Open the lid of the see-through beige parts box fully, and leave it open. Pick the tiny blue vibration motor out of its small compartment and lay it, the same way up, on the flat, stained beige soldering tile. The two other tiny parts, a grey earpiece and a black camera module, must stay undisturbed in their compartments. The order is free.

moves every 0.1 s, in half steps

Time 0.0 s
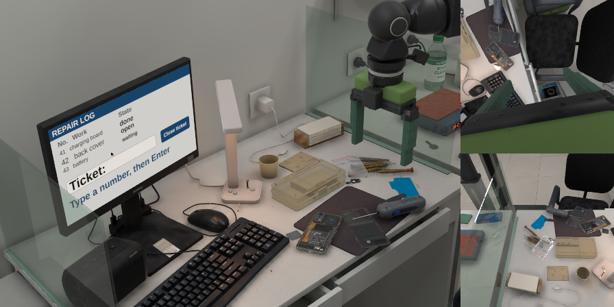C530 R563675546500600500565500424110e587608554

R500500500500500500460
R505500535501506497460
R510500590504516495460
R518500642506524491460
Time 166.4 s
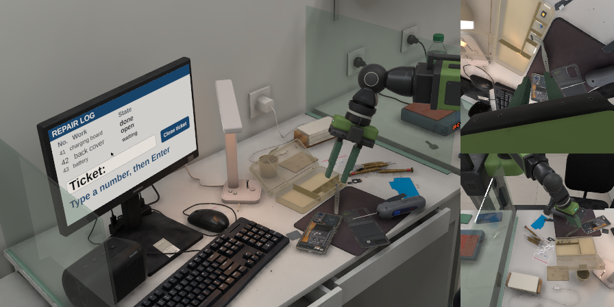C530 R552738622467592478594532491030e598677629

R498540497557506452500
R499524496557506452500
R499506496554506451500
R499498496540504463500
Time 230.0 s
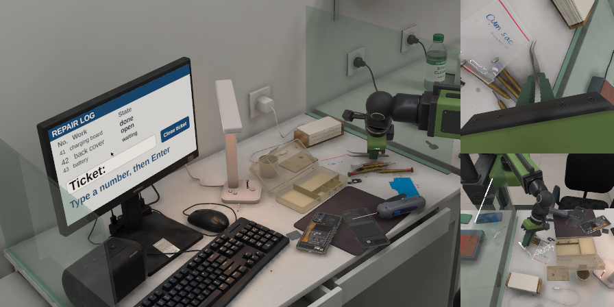C530 R587753680507583555512445583012e606697634

hold
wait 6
R500498500
R500490500e500492500
R500476500e500476500
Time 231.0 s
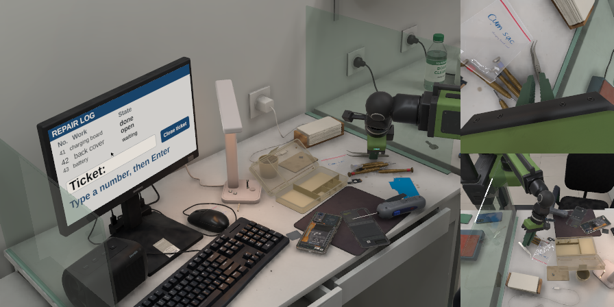C530 R587753679507583555512445583012e605697634

R500458500e499460498
R500440500e499448496
R500426500e499440491
R500424500e499438491
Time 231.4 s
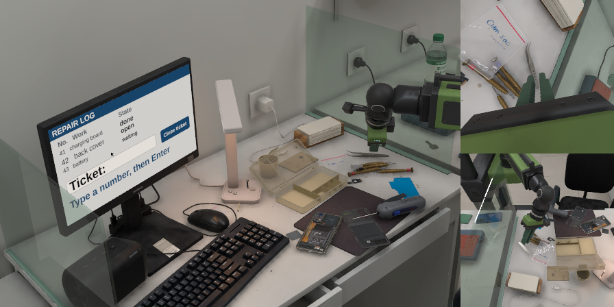C530 R587745679507583556511444582012e605690633

R500426500e498438494
R500430500e499438498
R500430500e499438498
R500430500e499438498
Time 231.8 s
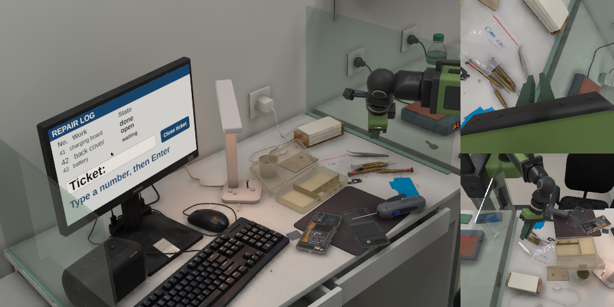C530 R587735679507582556511443582012e605680633

R500434500e498438501
R500446500e500440507
R500464500e499460506
hold
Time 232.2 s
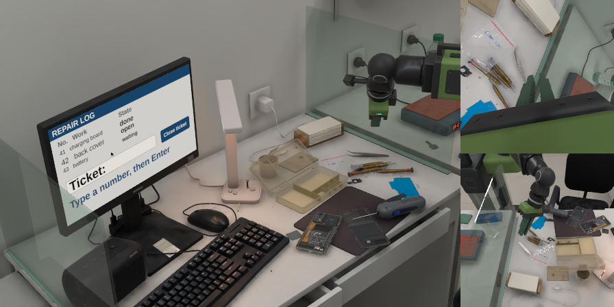C530 R587726679507583555511444582012e605670634

hold
hold
hold
hold
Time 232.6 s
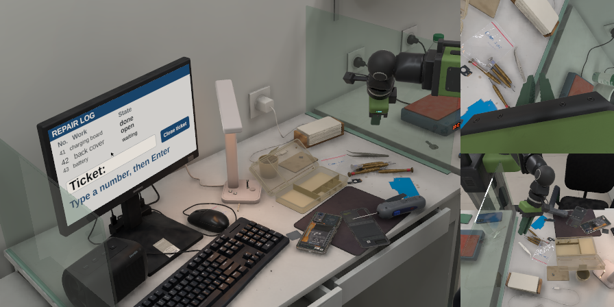C530 R587725679507583555511445583012e605670634

hold
hold
hold
hold
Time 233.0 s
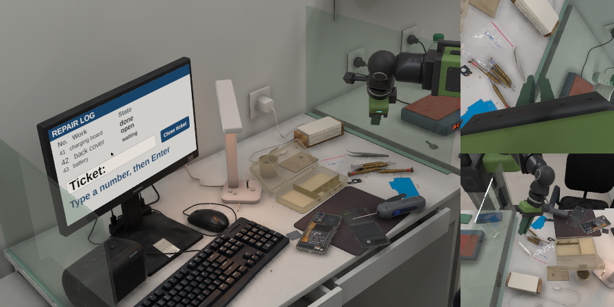C530 R587725679507583555512445583012e605670634

done
